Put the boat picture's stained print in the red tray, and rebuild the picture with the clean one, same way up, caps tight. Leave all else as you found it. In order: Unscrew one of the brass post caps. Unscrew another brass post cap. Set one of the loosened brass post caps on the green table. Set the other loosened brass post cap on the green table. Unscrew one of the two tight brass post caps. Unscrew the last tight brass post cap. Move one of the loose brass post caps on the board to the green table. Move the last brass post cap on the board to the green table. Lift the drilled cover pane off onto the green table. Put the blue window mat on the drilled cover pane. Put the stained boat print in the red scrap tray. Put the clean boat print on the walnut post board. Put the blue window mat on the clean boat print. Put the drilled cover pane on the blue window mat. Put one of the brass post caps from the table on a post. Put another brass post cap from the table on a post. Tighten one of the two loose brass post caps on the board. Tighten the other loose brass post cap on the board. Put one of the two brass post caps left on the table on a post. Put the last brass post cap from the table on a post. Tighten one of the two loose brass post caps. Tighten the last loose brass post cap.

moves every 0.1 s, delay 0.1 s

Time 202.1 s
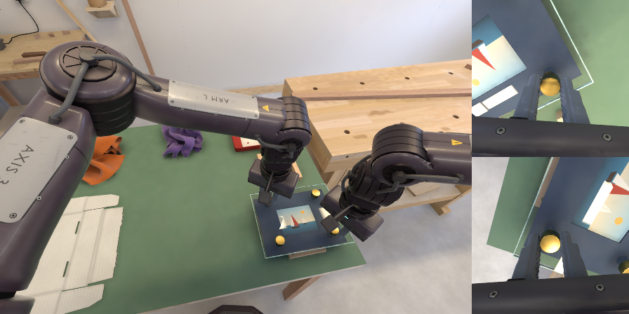C550 R563636307500600500437500577021e620536275 L523636329500600500410500543022e456539312 E502550

R499503499500500500500 L499505499
hold
hold
L499503498
L499501498
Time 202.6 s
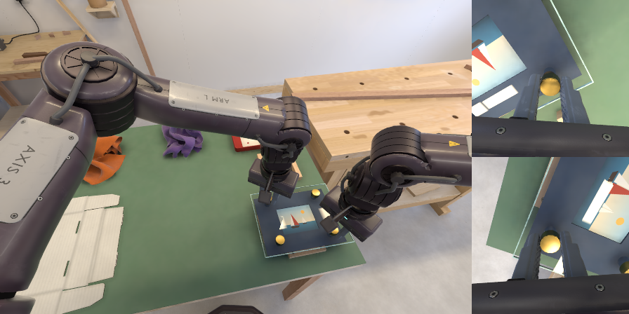C550 R563637308500600500437500577021e621536276 L523636329500600500410500543022e457539313 E502550

L499499498
L499497498
L500497498
L500499499
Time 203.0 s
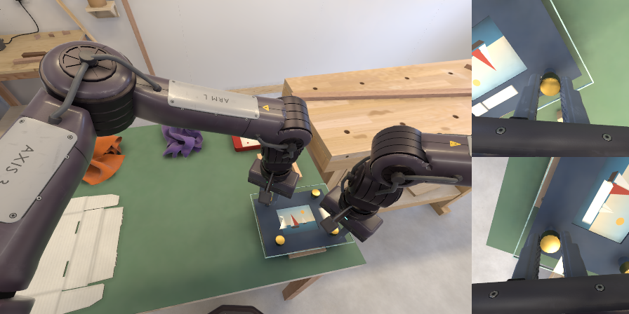C550 R563637307500600500437500577021e620536275 L523636329500600500410500543022e456539312 E502550

L499502499
L499504499
L499504499
hold
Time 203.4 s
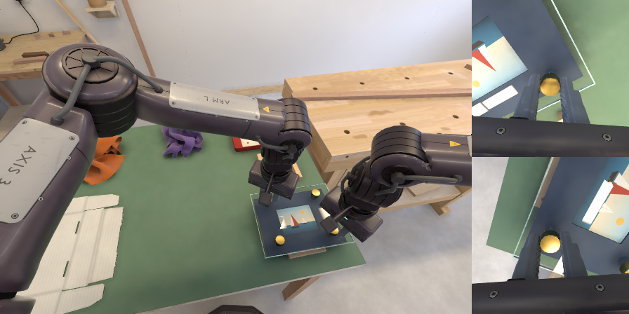C550 R563637307500600500437500577021e620536275 L523637329500600500410500543022e457539312 E502550

L499502499
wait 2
R498501500500525500500 L499502499500525500500
R498501500500550500500 L499502499500549500500e508485496
R498501500500559501500 L499502499500558500500
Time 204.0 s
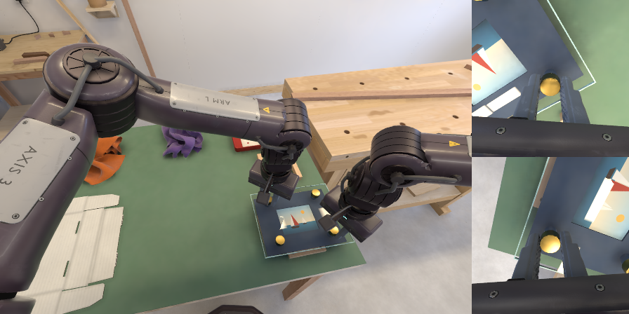C550 R563637307501600500449500586021e621536276 L523637329500600500417500555022e457539312 E502550

R498501500500559501500 L499502499500560500500
R499501500500560500500e501504500 L499502499500561500500e511483493
R499501500500560500500 L499502499500560500500
R499501499501560500500 L499502499500560500500
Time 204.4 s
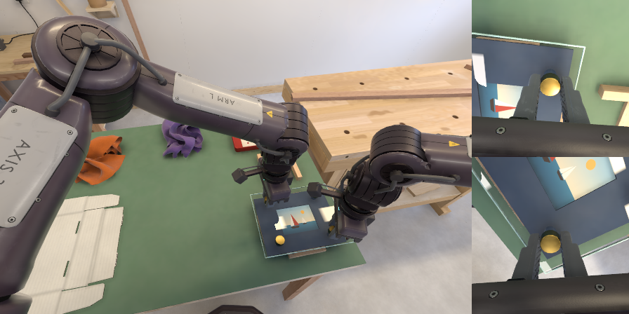C550 R563637308500600500534500594021e621539275 L523637329500600500490500600022e461530310 E502550

R499501499501560500500e502504499 L499502499500560500500
R499501499500560500500 L499501499500560500500e506497498
R499501499500560500500 L499501499500560500500e501505502
R499501499500560500500 L499501499499560500500e502502500
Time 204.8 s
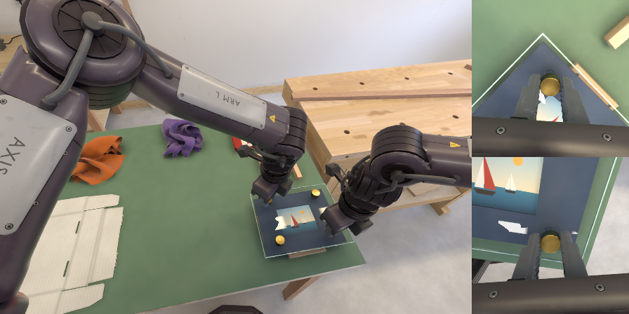C550 R563637308500600500595500533021e622540275 L523637329500600500571500570022e464525308 E502550

R499501499500560500500 L499501498499560500500e504501499
R499501499500560500500 L499501498500560500500e503502500
R498501499500560500500 L499501498500560500500e502504501
R498501499501560500500 L499501498500560500500e501504501
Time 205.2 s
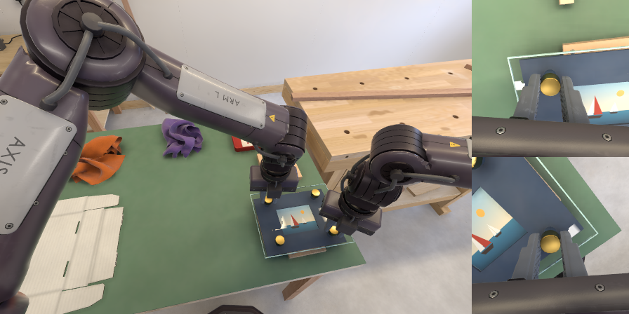C550 R563637308500600500585500447021e622542274 L523637329500600500599500488022e464525307 E502550

R498501499501560501500 L499501498500560500500e502504501
R498501499500560501500 L499501498500560500500e503503500
R498501499500560501500 L499501498500560500500e504501499
R498500499500560500500 L499501498500560500500e504500499
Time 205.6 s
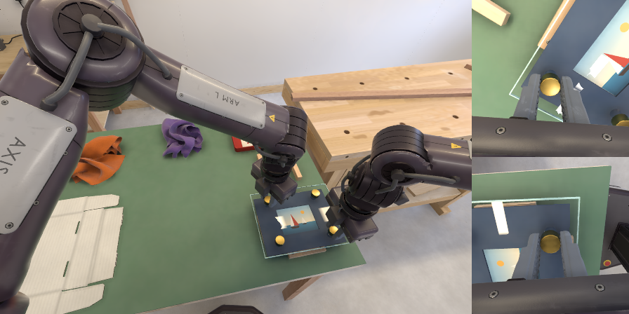C550 R563637307500600500511500401021e623544274 L523637329500600500553500415022e463525308 E502550

R498500499500560500500 L499501498500560500500e503502500
R498500499501560500500 L499501498500560500500e502504501
R498500499501560500500 L499501498500560500500e502504501
R498500499500560500500 L499501498500560500500e505498498
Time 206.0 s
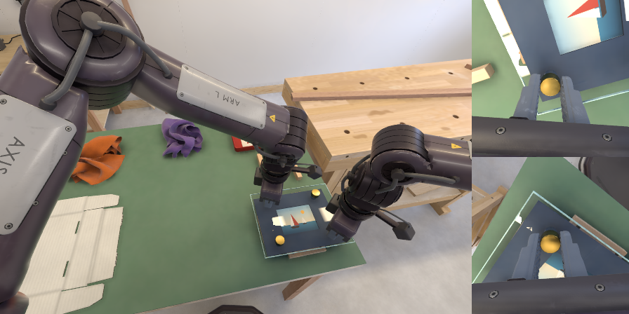C550 R563637307500600500429500429021e623545273 L523637329500600500467500406022e464525307 E502550

R498501499500556500510 L499501499500556500510
R498501500501535500500 L499501499500535500509
R498500500500513500500 L499501499500513500500
hold
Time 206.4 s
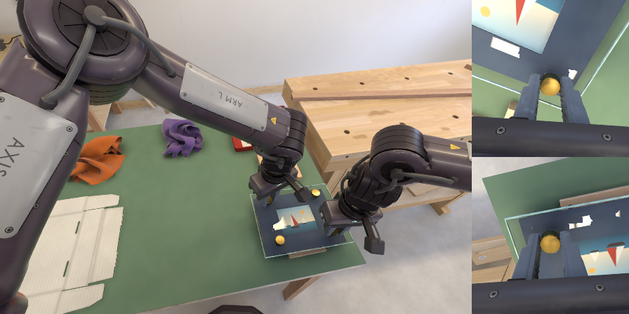C550 R563637307501600500400501496021e623546274 L523637329500600500412500453022e466522306 E502550

hold
hold
R499499498501496500500 L499499498500496500500e498506503
R499499498501475500500 L499499498500475500500e490518510
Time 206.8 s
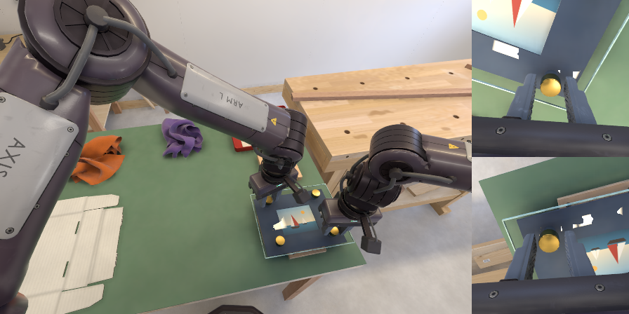C550 R563637307500600499400500498031e623546273 L523638328500600500411500455031e466522305 E502550

R499499499500453500500 L498499499500453500500
R499499500500443500500e499495501 L498500500500443500500
R499500500500441500500 L499500500500442500500
R499500499500441500500 L499499499501441500500
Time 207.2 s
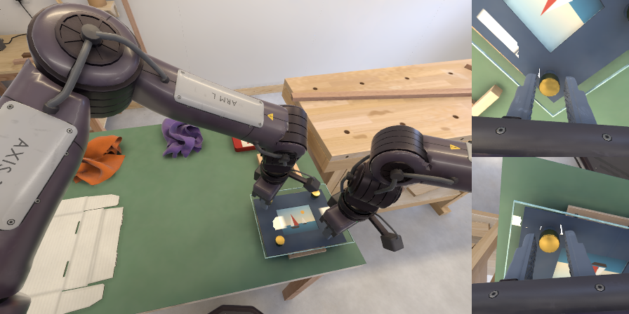C550 R563637307500600500418500443031e623545273 L523638328500600499451499413031e461530309 E502550

R500499498500441500500 L499499499501441501500
R500499499500441499500e498495502 L499500499500441500500e497515504
R499499499500441499500 L499500499500441500500
R498499499500440500500 L499499499500441500500
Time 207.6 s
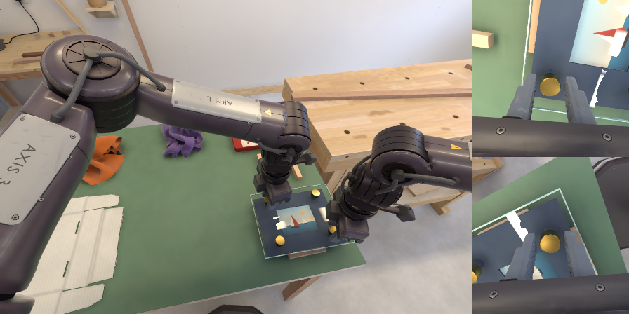C550 R563638307500600500493500400031e623544273 L523638328500600500537500407031e458537312 E502550

R499499499500440500500e499496501 L499500499500441500500e500508501
R500499499501441500500 L499500499501441500500e501501500
R499499499501441500500 L499499498501441500500e504497499
R499500499500441500500 L499499498500441500500e502502500
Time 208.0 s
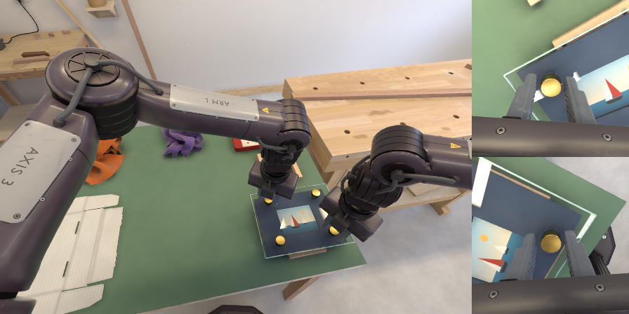C550 R563637307500600500574500433031e622542273 L523638328500600500596500471031e456541312 E502550

R499500499500441499500 L499499499500441500500e502503500
R499499500500441500500 L499500500500440500500e502501500
R499499499500440500500 L499499499500441500500e504498499
R499499499500441500500 L499499498500441500500e501501500
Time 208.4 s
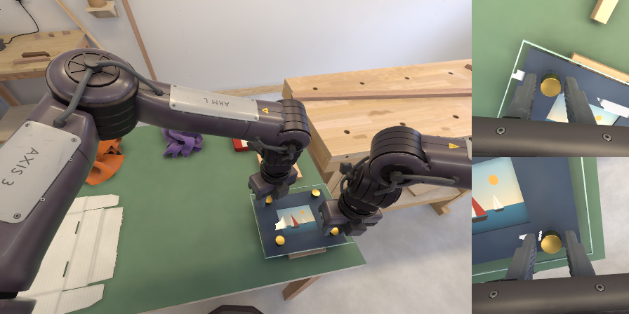C550 R563638307500600500599500515031e622541274 L523638329500600500582500557031e456541312 E502550

R499499499500441500500 L499499498501440500500e501502500
R499499499500441500500 L499499499500440500500e502503500
R499500499500440500500 L499500499500441500500e502502500
R499499499500440500500 L499499499500441500500e503497499
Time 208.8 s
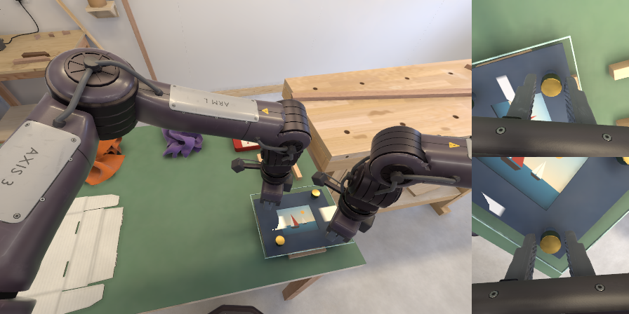C550 R563638307500600500550500587031e621539275 L523638328500600500507500600031e456541313 E502550

R499499499500441500500 L499500499500441500500e501502500
R499499499500441500500 L499499499500441500500e501502500
R499499499501445500469 L499499499500445500469
R499499499500466500500 L499499499500465500500
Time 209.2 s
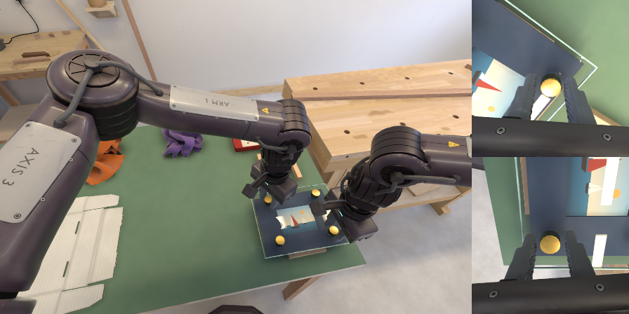C550 R563637307500600500463500593031e621537275 L523638328500600500427500568031e456541312 E502550

R500499499500488500500
hold
R499500499
hold
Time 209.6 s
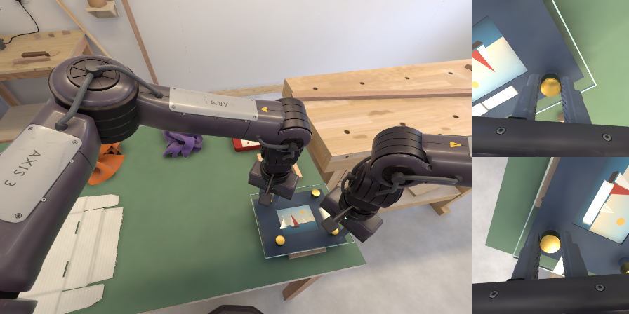C550 R563637307500600500436500577022e621536275 L523638328500600499410500543022e456543313 E502550

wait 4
L500499498
hold
hold
R499500499500525500500 L500499498500525500500e506491498
R499500499500550500500 L500500498500550500500
R499500499500559500500e500504502 L500500498500558500500e508482495
